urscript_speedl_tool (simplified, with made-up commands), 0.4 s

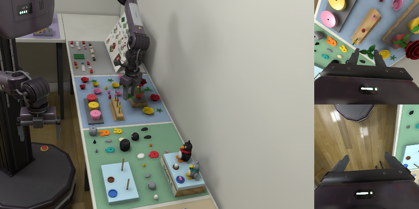R -297 802 804, 0 100 0, 97 0 26, 110. L 1 849 1196, 0 100 -1, 61 1 79, 44. Base. Camera 975, 10 59 80, 99 -16 0

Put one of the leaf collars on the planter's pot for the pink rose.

right: speedl(in_tool([0.000, 0.000, 0.000, 0.00, 0.00, 0.00]), a=5)
right: rq_move(0)
left: speedl(in_tool([0.036, -0.073, -0.025, 0.00, 0.02, 0.72]), a=5)
left: rq_move(158)
set_base([0.000, 0.000, 0.000])
